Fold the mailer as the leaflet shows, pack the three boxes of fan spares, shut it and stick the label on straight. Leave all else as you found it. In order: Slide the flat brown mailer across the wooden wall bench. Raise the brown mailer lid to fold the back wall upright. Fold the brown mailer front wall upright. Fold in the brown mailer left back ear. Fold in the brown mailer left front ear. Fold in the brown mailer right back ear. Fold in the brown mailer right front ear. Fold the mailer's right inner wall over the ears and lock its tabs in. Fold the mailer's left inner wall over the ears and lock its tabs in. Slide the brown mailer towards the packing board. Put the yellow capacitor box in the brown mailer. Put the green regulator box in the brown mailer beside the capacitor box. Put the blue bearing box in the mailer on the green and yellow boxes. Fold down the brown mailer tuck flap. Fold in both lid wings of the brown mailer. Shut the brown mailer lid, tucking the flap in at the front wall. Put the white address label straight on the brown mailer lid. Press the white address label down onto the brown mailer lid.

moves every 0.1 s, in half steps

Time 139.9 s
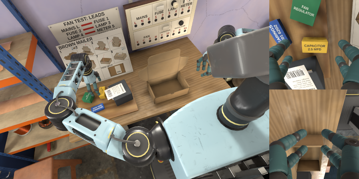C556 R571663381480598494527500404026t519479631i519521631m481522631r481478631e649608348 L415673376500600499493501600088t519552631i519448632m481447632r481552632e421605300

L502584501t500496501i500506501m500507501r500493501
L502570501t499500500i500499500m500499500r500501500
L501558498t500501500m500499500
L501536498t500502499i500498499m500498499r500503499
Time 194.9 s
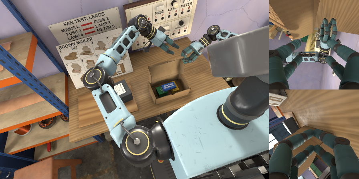C556 R551672414424557469563576486000t518493631i519505631m481506632r481494632e625627363 L527629398572570507473518595047t519532631i519468631m481468631r481532631e448604330

R467526488529466518500i500495498
R466526490529466518500
R464526489527468517500t500503499m500494497
R459524486525470516500
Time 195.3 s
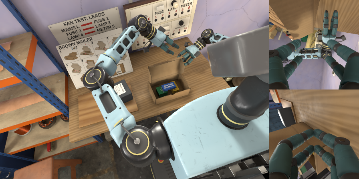C556 R545677413425554463554583511000t518493631i519505631m481506632r481494632e617631364 L527629398572570507473518595047t519532631i519468631m481468631r481532631e448604330

R446526477520476513500t500502498m500495497r500505497
R426528464513484509500
R408530455507492504500i500496497
R399528450
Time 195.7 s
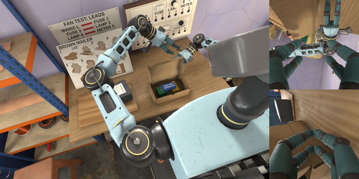C556 R533682408426553459547585525000t518492630i519505631m481506631r481494631e610634365 L527629398572570507473518595047t519532631i519468631m481468631r481532631e448604330

R409522449i500496498
R430514453m500495498
R454506464
Rr500504498
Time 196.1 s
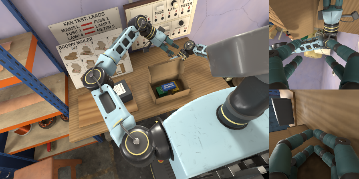C556 R520686400426553459547585526000t518492630i519505631m481506631r481494631e607637364 L527629398572569507473518595047t519532631i519468631m481468631r481532631e448604330

Ri500496498m500496498
hold
hold
L502514485
L507528474
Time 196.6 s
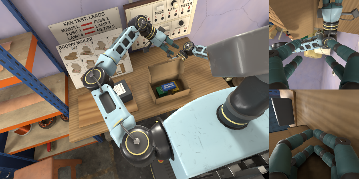C556 R519686399426553459547585525000t518492630i519505631m481506631r481494631e607637364 L527629398572569507473518595047t519532631i519468631m481468631r481532631e447605330

Ri500497498 L510534462503500502500
Rt500502499 L510530454506500502500
L513524449508502503500
L513522446509502501500
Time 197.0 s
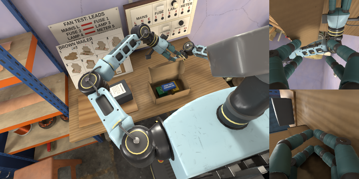C556 R519686399426553459547585525000t518493630i519506630m481506631r481494631e607637364 L529635391571570510473514595047t519532631i519468631m481468631r481532631e442607326

R499498497 L513524449512500503500e471498479
L513526449516500505500
Rm500496498 L513526449517500506500
L513528449520502506500i500499500
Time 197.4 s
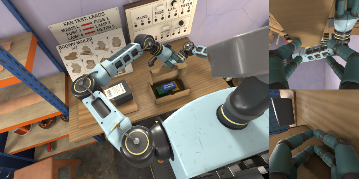C556 R519686399426553459547585525000t518493630i519506630m481506631r481494631e607637364 L531639383569571516472505596047t519532631i519469631m481468631r481532631e437606322

Rr500503498 L512532451522502507500
L510536454526500507500i500498500
Rm500497498 L510540459528500508500
L510544462531500508500
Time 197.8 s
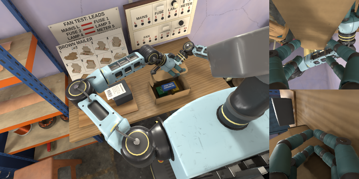C556 R519686399426553459547585525000t518493630i519506630m481506631r481493630e607637364 L533645375566570527473489596050t519533631i519467631m481468631r481532631e433606318

L509550470528502508500t500499500
L507550478525502506500t500499500i500504500m500503500r500497500
L504550486t500486497i500520496m500520495r500480495
Rt500500501i500501501m500502501r500498501 L503550492503500502500t500473491i500539486m500538485r500462485
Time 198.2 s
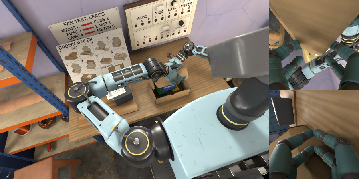C556 R519686399426553459547585525000t518493630i519506630m481507630r481493630e607637364 L534654371564568536474474593048t519532631i519467631m481472631r481528631e432608316

L502548494503500502500t500464485i500550473m500547473r500453473
Rm500501501 L501550491510498504500t500469487i500549474m500533480r500468480
Rt500502498i500495497m500496497r500504497 L502544485525500506500t500479492i500530485m500519490r500481490
Rt500515491i500476484m500476485r500523485 L502542478536500511500t500490498i500516494m500512496r500488496e498546489
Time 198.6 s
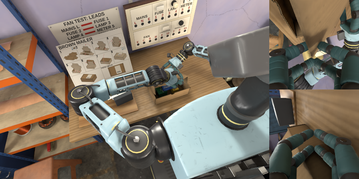C556 R519686399426553459547585525000t518492631i519507631m481508631r481492631e607637364 L535661370562567541475467591004t518512624i519491625m481495623r481505623e432613316

Rt500525482i500463468m500463469r500537469 L503544473542500513500t501500501i500502499m500504498r500496498e498558485
Rt500525482i500463467m500464468r500536468 L505544474542498513500t501506502i500495501m500499499r500501499e502568482
Rt500518488i500471477m500471478r500529478 L506532483529498507500t501508501i500493500m500497498r500503498
Rt500512493i500478485m500479486r500521486 Lm500498499r500502499
